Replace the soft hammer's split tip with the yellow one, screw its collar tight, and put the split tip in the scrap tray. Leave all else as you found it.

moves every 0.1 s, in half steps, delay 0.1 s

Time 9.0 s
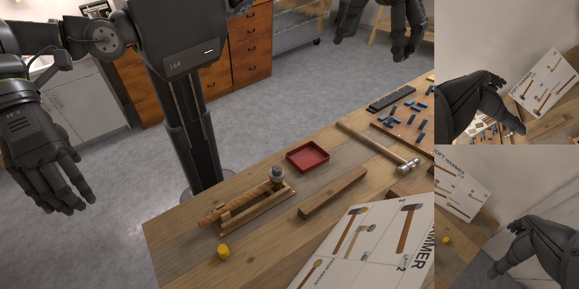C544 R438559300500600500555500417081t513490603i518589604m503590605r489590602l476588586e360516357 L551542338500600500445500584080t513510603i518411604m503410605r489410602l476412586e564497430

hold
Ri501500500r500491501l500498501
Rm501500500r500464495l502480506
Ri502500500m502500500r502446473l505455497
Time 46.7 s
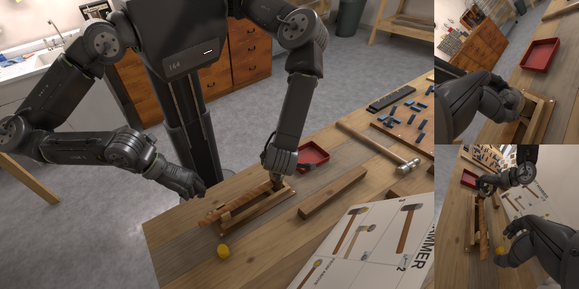C544 R462622332501600500598500480044t513511604i520567605m505567605r492534555l482533550e367576353 L524647360500600500519500402041t512489605i520435605m505436605r492466551l482467545e545555389

L504498504500362500500t503489499i499505500m500505499r500500498e584518561
L504498504500364500500t503487499m500507499r500499498l500499499e591520576
L505498506500364500500t504481497i499508499m500509498l500499499
L505498506498364500500t504474495i499511498m500512497
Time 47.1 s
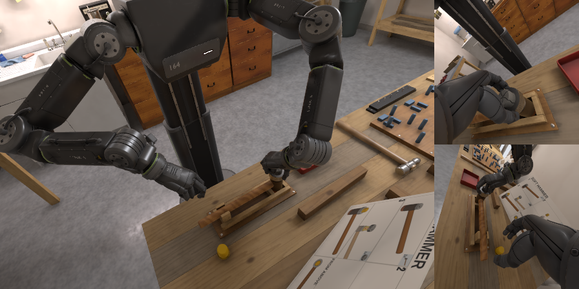C544 R462622332501600500598499480044t513511604i520567605m505567605r492534555l482533550e367576353 L525647360501600500579500439042t511490605i519435606m505436606r492466548l482466544e555557397

L505498506498362500500i499512498r500499499l500499499
L503498506498362502500t505475495
L503498506498362502500t506476495
L501498506498368502500
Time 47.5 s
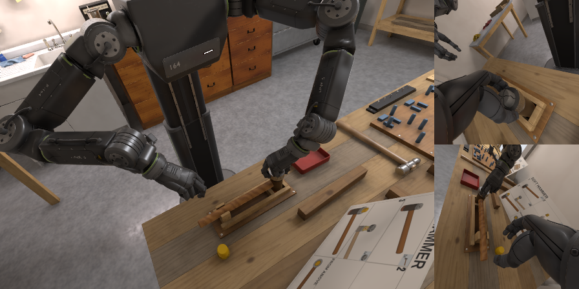C544 R462622332501600500598499480044t513511604i520567605m505567605r492534555l482533550e367576353 L525647359501600500598499518040t511489604i520435606m505436605r492465548l482465543e569555411

L501498506498396502500t505478496i499511498r499499499
L501498506498430502500t504479496m500511497
Re500502500 L498496504498452502500i499510498e490472483
Re500502500 L501498506500460500500t504480496m500510497e495488493
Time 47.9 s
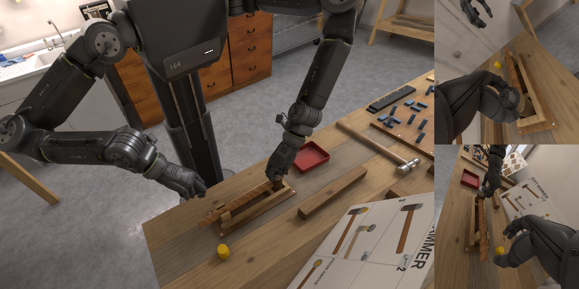C544 R462622332500600500598500480044t513511604i520567605m505567605r492534555l482533550e367576353 L525647360499600500572500570041t512489605i520435606m505436605r491464547l482465543e571545411

L501498506500462498500t504480497i499509499
L501498506502462498500m500509498e500500500
L499498506502462498500t502479496
L498498504500440500500t502480496i499510498e508524513
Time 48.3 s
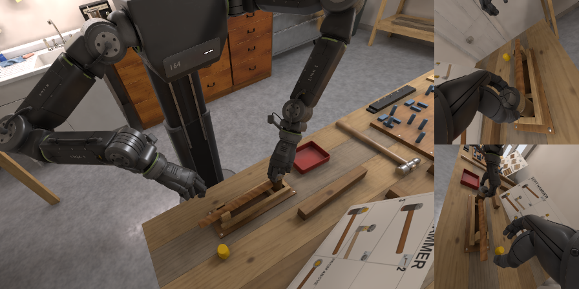C544 R462622332500600500598500480044t513511604i520567605m505567605r492534555l482533550e367576353 L525646360499600500553500585041t513489605i520435606m505437605r491464547l482465543e570543411

L498498502498406500500e518558534
L498498504500380500500e518604552
L499498508502368498500
L499498510504364498500t506479497i499508499
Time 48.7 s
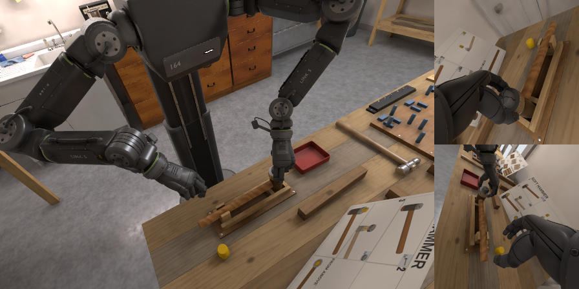C544 R463622332500600500598500480044t513511604i520567605m505567605r492534555l482533550e367575353 L525647359499600499499501600041t511490604i520436605m505437606r491464547l482465543e573552415

L497498508502364498500e454580467
L493500507502368500500e423492394
L494498505500372498500e394426351
L498494502500396496500t502481497i499511498m500511497e396412367
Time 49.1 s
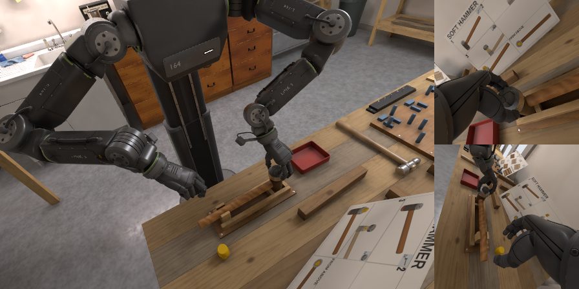C544 R463622332500600500598500480044t513511604i520567605m505567605r492534555l482533550e367576353 L525647360498600501426498568041t513488604i519433606m505435606r491464547l482465543e566564411

L500490500499436494500t503480496i499513498m500513496
L500488500t502479496i499513498e470470469
Lt502478496i499513498
hold
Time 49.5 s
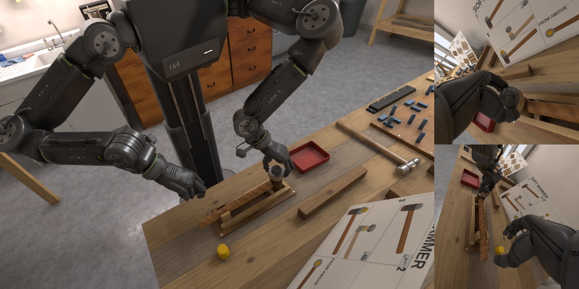C544 R462622332501600500598500480044t513511604i520567605m505567605r492534555l482533550e367576353 L525646360500600500407500536040t513488605i520434605m505436605r491464547l482465543e554553395

hold
hold
hold
hold
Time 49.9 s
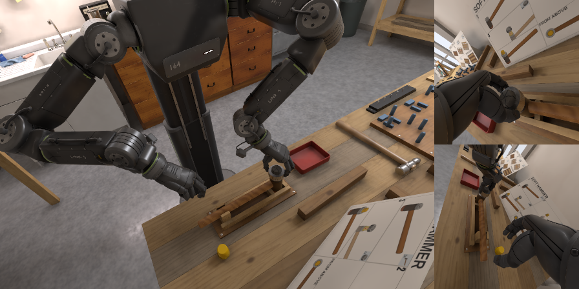C544 R462622332501600500598500480044t513511604i520567605m505567605r492534555l482533550e367576353 L525645360500600500407500536040t513488605i520434605m505436605r491464547l482465543e553552394

L500480502e500484498
L500460502e504460498
L502434504t500477495e508434499
Re502498496 L513420509e515424508
L543430521e538428530
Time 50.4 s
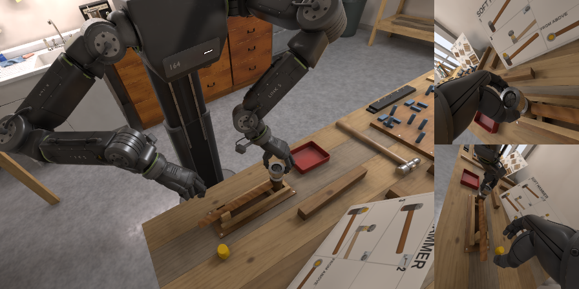C544 R462622332501600500598500480044t513511604i520567605m505567605r492534555l482533550e367576353 L525640360500600500407500536040t513489605i520434605m505436605r491464547l482465543e554547394

L575452536e554444550
L600478547e564460565
R507500507 L609490552e565470573
R530502517 L611496552t501478496i499512498m501511497e564474579
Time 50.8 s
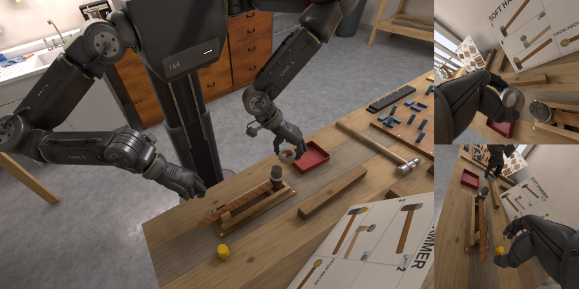C544 R462622332501600500598499480044t513511604i520567605m505567605r492534555l482533550e367575352 L536630365500600500407500536040t513488605i520434605m505436605r491464547l482465543e562536401

R558506530 L609498552e567488593
R585510540 L607502552e569512609
R600510549 L604502550500500500500t500479496i499511498e569530627
R609510552 L596502545e557538624
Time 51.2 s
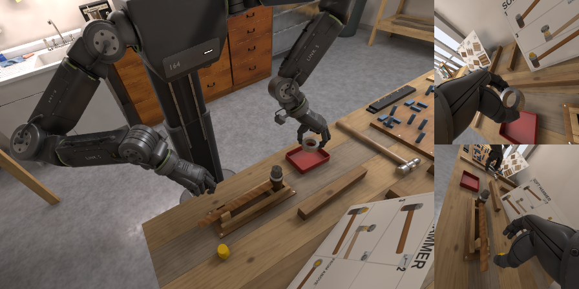C544 R471624336500600501598500480044t513511604i520567605m505567605r492534555l482533550e374585352 L555630373500600500407500536040t513489605i520434605m506436605r491464547l482465543e574533417

R611510554 L579500539t500480496i499510498m499510497e541536610
R609512552e616550491 L549498525e522524568
R607512552e612528479
R604512550e610516479 Lt502479496
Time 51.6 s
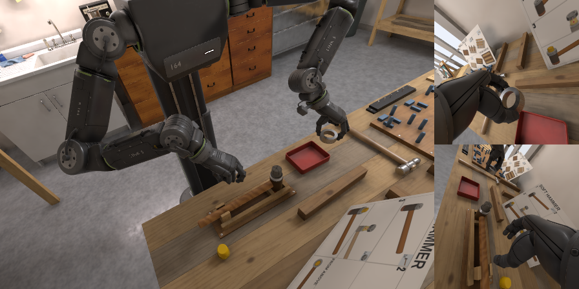C544 R490626345500600501598500480044t513511604i520567605m505567605r492534555l482533550e394599352 L570630380500600500407500537041t511489604i520435605m505436605r491464547l482465543e582539437

R604512550e611510483 L498498500t503477495i498511498m500511497
R606512550e611506489
R604516550e609508504
R592530546
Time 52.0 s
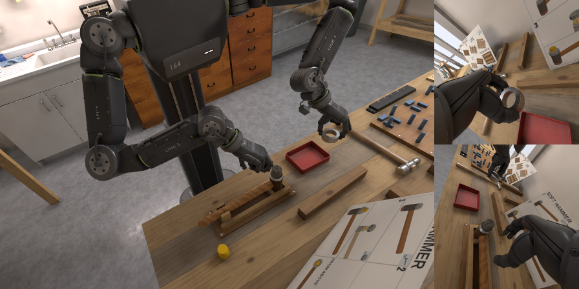C544 R510628353500600500598500480044t513511604i520567605m505567605r492534555l482533550e414601348 L571630380500600500407500536040t512489604i520435605m505436605r491464547l482465543e582540438

R575546538
R545556523
R519558512 Lt501478496
R502550504
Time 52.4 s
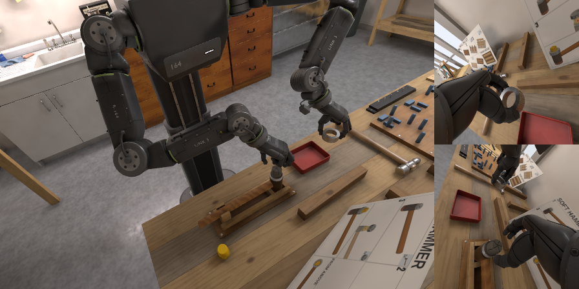C544 R524635360500600500598500481044t513511604i520567605m505567605r492534555l482533550e428604352 L571630380500600500407500536040t513489604i520434605m505436605r491464547l482465543e582540438

R496540500 L496498500
R496524500
R496512500
Lt501479497i499510499m500510498
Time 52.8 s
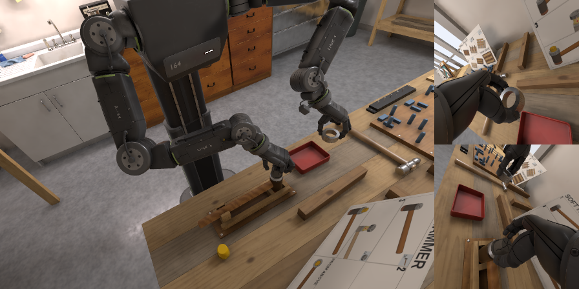C544 R525643360500600500598500480044t513511604i520567605m505567605r492534555l482533550e428606355 L571630380500600500407500536041t513489604i519435605m505436605r491464547l482465543e582540438

hold
hold
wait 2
L496498500t500480496
R496498498 L494498499t500481496
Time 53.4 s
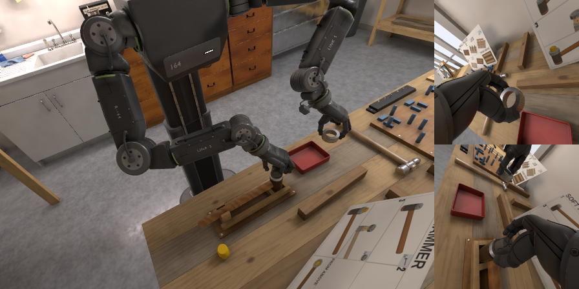C544 R525643360500600500598500480044t513511604i520567605m505567605r492534555l482533550e427606355 L571630380500600500407500536041t513489605i520434605m505436606r491464547l482465543e582540438

hold
hold
Lt501479496i499511498
Lt501478496m500511497
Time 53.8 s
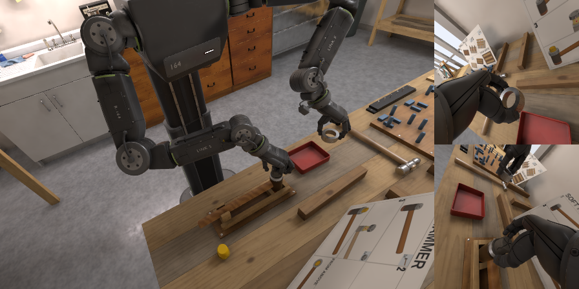C544 R525643360500600500598500480044t513511604i520567605m505567605r492534555l482533550e427606355 L570630380500600500407500536041t512489604i520435605m505436606r491464547l482465543e582540437

hold
Rt500506500i500495500m500495500
R498498502500502500500t500511500i500489500m500489500
Rt500512500i500488500m500488500
R498498500500504500500t500505500i500498500m500498500l500500499
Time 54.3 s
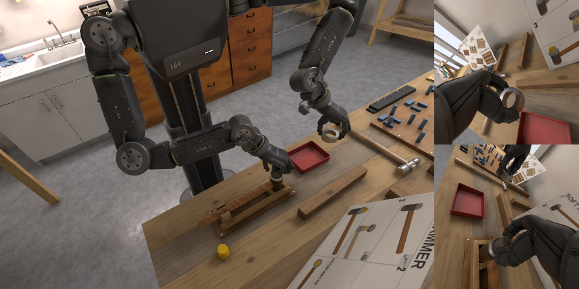C544 R525643360500600500598500480030t513518605i520560605m505561605r492534555l482533550e427606355 L570630380500600500407500536041t512489604i520435605m505436606r491464547l482465543e582540437

R496500500t501514496i499496498m500495497r500500498l500500498
R496500500500500500500t503527489i499490496m500488494
Rt503532486i498484495m499483493r500500497l501500498
R498498500500496500500t503529487l501501498
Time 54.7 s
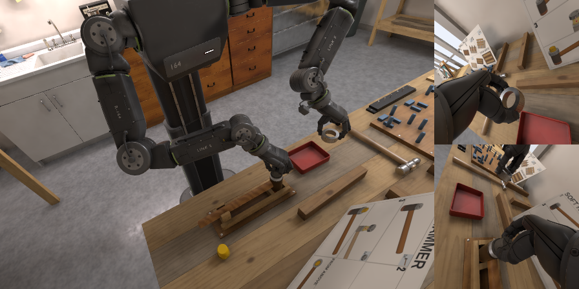C544 R525643360500600500598500479024t513523604i520558604m505560605r492534554l482533549e427606355 L570630380500600500407500536041t512489604i520435605m505436606r491464547l482465543e582540437

R498492500t503530487i498482495m499481493r500500498
R498480500r500500498l500500498
R494462505i498483495r500500498l500500498 Lt502479496
R487448510t502529487i498485495m501483493r500500498
